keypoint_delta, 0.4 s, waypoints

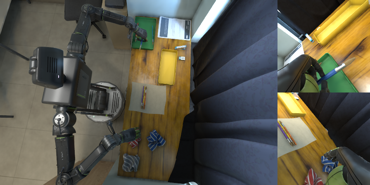R -63 970 -74, -1 100 0, 96 1 27, 96, tips 15 -12 123, 21 106 124, 4 106 125, -13 107 122, -28 104 102. L 27 1110 685, 1 100 1, -98 0 21, 1, tips 18 -35 106, 18 -57 107, 6 -45 65, -10 -41 58, -22 -41 53. Base. Camera 1922, 0 98 20, 100 0 0

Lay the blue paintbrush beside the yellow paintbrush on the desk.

R500500500 L504502424504501496495501499t500497499i501504498m500500500r500499499l501501501 B500500500
